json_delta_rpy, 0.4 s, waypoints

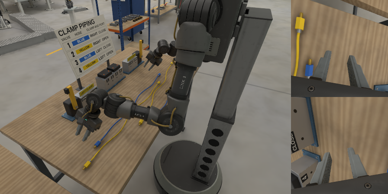R 469 -186 929, 53 6 -84, -83 -17 -53, 33. L 445 542 937, 31 39 -86, 95 -11 29, 33. Base. Camera -57 881 1572, 36 -70 -61, -89 -45 0

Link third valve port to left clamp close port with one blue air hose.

{"right": {"position": {"x": -79.8, "y": -44.6, "z": -9.7}, "rotation": {"roll": -8.6, "pitch": 21.4, "yaw": -15.0}}, "left": {"position": {"x": -49.3, "y": -40.5, "z": -16.6}, "rotation": {"roll": -11.9, "pitch": 17.9, "yaw": 2.6}}}
